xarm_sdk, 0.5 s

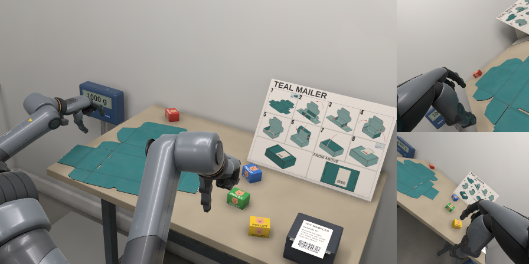R 431 -441 230, 13 1 -99, 99 4 13, 44, tips 17 3 123, 27 84 125, 6 44 75, -13 40 67. L 724 188 105, 51 -8 -85, -84 13 -52, 44, tips 17 -3 123, 27 -84 125, 6 -44 75, -13 -40 67. Base. Camera -275 -765 801, 78 41 -48, 49 -87 5
right.set_servo_cartesian([430.7, -440.9, 230.3, 172.4, -0.2, 92.1])
right.set_gripper_position(394)
right.move_thumb(17.0, 2.9, 123.4)
right.move_index(26.9, 83.7, 125.0)
right.move_middle(5.6, 44.0, 75.4)
right.move_ring(-13.0, 39.7, 67.3)
left.set_servo_cartesian([724.4, 188.4, 104.5, -148.7, -0.1, -98.6])
left.set_gripper_position(393)
left.move_thumb(17.1, -2.9, 123.4)
left.move_index(26.9, -83.7, 125.0)
left.move_middle(5.6, -43.8, 75.2)
left.move_ring(-13.1, -40.4, 66.8)
base.move(0.0, 0.0, 0.0)

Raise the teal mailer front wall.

right.set_servo_cartesian([539.8, -368.0, 190.2, 161.9, -0.2, 94.4])
right.set_gripper_position(167)
right.move_thumb(17.0, 19.8, 122.5)
right.move_index(25.0, 63.9, 123.1)
right.move_middle(5.6, 44.0, 74.4)
right.move_ring(-13.1, 40.7, 66.3)
left.set_servo_cartesian([731.4, 189.2, 86.2, -148.7, -0.1, -98.6])
left.set_gripper_position(167)
left.move_thumb(17.1, -19.8, 122.5)
left.move_index(25.0, -64.0, 123.1)
left.move_middle(5.6, -43.8, 74.2)
left.move_ring(-13.1, -40.4, 65.8)
